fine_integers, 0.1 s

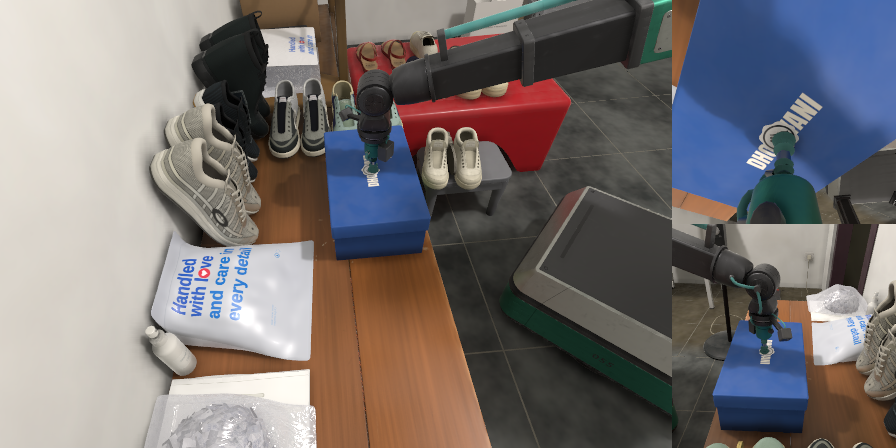R 620 406 534, 0 0 -100, 6 -100 0, 40. Camera 238 917 1101, 46 -46 -76, -75 -66 -6
62018,40619,53435,-31352,-1000,-45,4000

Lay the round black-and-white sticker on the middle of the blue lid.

62015,40627,54174,-31333,-930,-95,4000
